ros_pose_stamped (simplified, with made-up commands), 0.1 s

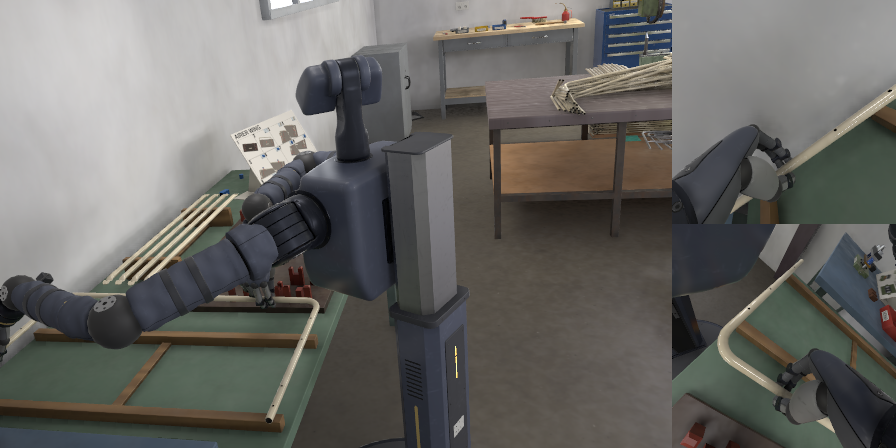R 263 112 873, 11 -21 -97, -43 87 -24, 4, tips 15 37 124, 24 56 126, 7 56 125, -10 43 56, -22 42 51. L 649 600 876, 19 9 -98, -87 -44 -21, 7, tips 15 -36 124, 23 -57 126, 6 -58 125, -10 -42 56, -22 -42 51. Base. Camera -714 951 1562, 61 -70 -37, -77 -62 -11
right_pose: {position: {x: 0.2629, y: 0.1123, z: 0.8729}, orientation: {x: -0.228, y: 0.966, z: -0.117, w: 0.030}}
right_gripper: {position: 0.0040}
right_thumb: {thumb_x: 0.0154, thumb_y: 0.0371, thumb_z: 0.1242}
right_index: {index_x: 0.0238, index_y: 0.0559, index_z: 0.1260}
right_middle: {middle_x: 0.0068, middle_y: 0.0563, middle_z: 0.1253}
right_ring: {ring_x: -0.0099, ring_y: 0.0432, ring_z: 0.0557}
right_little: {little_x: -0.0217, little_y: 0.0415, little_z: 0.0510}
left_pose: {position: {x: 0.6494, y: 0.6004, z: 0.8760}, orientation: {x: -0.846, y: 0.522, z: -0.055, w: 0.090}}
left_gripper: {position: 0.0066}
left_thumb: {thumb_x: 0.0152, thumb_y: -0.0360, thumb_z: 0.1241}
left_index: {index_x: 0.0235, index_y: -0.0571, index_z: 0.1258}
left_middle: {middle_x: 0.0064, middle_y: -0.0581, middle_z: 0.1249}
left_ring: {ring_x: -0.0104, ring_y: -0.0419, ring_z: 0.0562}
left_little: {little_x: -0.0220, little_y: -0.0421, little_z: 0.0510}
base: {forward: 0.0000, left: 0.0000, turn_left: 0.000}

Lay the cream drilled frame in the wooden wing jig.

right_pose: {position: {x: 0.2626, y: 0.1129, z: 0.8939}, orientation: {x: -0.229, y: 0.966, z: -0.117, w: 0.030}}
right_gripper: {position: 0.0000}
right_thumb: {thumb_x: 0.0163, thumb_y: 0.0517, thumb_z: 0.1198}
right_index: {index_x: 0.0219, index_y: 0.0470, index_z: 0.1229}
right_middle: {middle_x: 0.0061, middle_y: 0.0496, middle_z: 0.1223}
right_ring: {ring_x: -0.0101, ring_y: 0.0435, ring_z: 0.0554}
right_little: {little_x: -0.0213, little_y: 0.0415, little_z: 0.0510}
left_pose: {position: {x: 0.6490, y: 0.5998, z: 0.8961}, orientation: {x: -0.846, y: 0.523, z: -0.054, w: 0.089}}
left_gripper: {position: 0.0000}
left_thumb: {thumb_x: 0.0163, thumb_y: -0.0490, thumb_z: 0.1199}
left_index: {index_x: 0.0221, index_y: -0.0496, index_z: 0.1230}
left_middle: {middle_x: 0.0061, middle_y: -0.0535, middle_z: 0.1231}
left_ring: {ring_x: -0.0101, ring_y: -0.0417, ring_z: 0.0565}
left_little: {little_x: -0.0213, little_y: -0.0413, little_z: 0.0514}
